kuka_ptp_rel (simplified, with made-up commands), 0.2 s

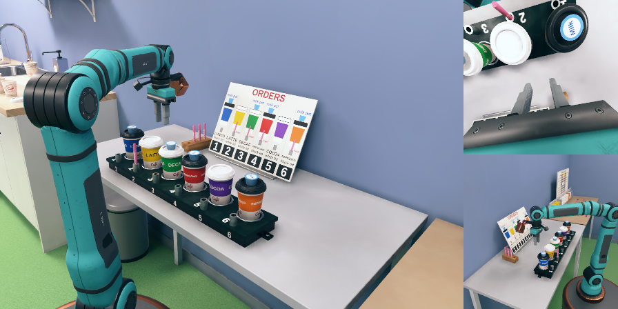R joints -56 -10 102 0 88 33, 332 409 184, 0 0 -100, -39 92 0, 35. Base. Camera 60 -871 572, 37 85 -37, 92 -39 2

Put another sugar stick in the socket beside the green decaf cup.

PTP_REL {A1 1.26, A2 4.29, A3 -3.57, A4 -0.01, A5 -0.72, A6 -1.26}
